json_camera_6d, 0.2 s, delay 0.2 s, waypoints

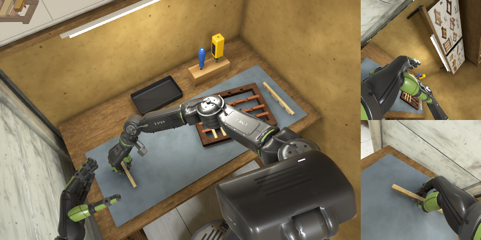R -223 199 1120, 14 62 77, -86 46 -22, 7, tips 15 35 124, 24 57 126, 6 57 125, -10 40 63, -20 39 57. L -178 137 628, 74 -63 22, 64 58 -50, 96, tips 15 12 123, 21 -106 124, 4 -106 125, -13 -107 122, -28 -104 102. Base. Camera 1078, -6 -51 -86
{"right": {"position": [-0.223, 0.199, 1.120], "rotation": [0.486, 0.635, -0.601, -0.863, 0.457, -0.215], "gripper": 0.007, "thumb": [0.015, 0.035, 0.124], "index": [0.024, 0.057, 0.126], "middle": [0.006, 0.057, 0.125], "ring": [-0.010, 0.040, 0.063], "little": [-0.020, 0.039, 0.057]}, "left": {"position": [-0.178, 0.137, 0.628], "rotation": [-0.189, -0.513, -0.838, 0.643, 0.580, -0.500], "gripper": 0.096, "thumb": [0.015, 0.012, 0.123], "index": [0.021, -0.106, 0.124], "middle": [0.004, -0.106, 0.125], "ring": [-0.013, -0.107, 0.122], "little": [-0.028, -0.104, 0.102]}, "base": [0.000, 0.000, 0.000]}

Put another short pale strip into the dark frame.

{"right": {"position": [-0.225, 0.179, 1.086], "rotation": [0.486, 0.635, -0.600, -0.863, 0.457, -0.215], "gripper": 0.000, "thumb": [0.017, 0.051, 0.119], "index": [0.022, 0.048, 0.123], "middle": [0.006, 0.051, 0.122], "ring": [-0.010, 0.040, 0.059], "little": [-0.020, 0.040, 0.053]}, "left": {"position": [-0.177, 0.138, 0.628], "rotation": [-0.188, -0.513, -0.838, 0.643, 0.581, -0.499], "gripper": 0.096, "thumb": [0.015, 0.012, 0.123], "index": [0.021, -0.106, 0.124], "middle": [0.004, -0.106, 0.125], "ring": [-0.013, -0.107, 0.122], "little": [-0.028, -0.104, 0.102]}, "base": [0.000, 0.000, 0.000]}
